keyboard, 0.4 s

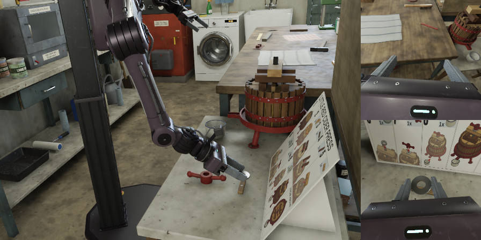R 148 568 859, 81 58 -4, -5 0 -100, 46. L 94 246 1770, 72 57 -39, -47 0 -88, 110. Base. Camera 624, -3 40 92, 100 7 0

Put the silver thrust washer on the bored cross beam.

R> d20 r65 w56 e1 x11
